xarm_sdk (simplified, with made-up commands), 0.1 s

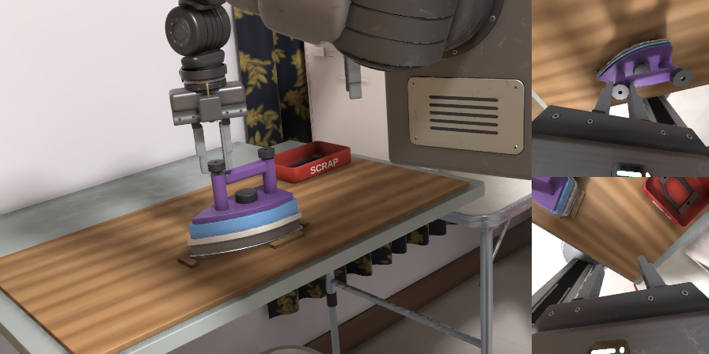R 419 -220 992, 0 0 -100, 60 -80 0, 60. L 497 69 932, 0 0 -100, -67 -74 0, 26. Base. Camera -222 796 1237, 62 -72 -31, -78 -62 -10
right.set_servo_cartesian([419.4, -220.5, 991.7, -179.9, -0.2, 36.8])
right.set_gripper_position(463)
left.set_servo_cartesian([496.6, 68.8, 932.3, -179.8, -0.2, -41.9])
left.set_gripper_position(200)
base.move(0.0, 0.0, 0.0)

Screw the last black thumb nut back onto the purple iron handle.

right.set_servo_cartesian([419.3, -220.4, 991.8, -179.9, -0.2, 36.8])
left.set_servo_cartesian([495.3, 70.0, 931.2, -179.9, 0.1, -74.6])
left.set_gripper_position(0)
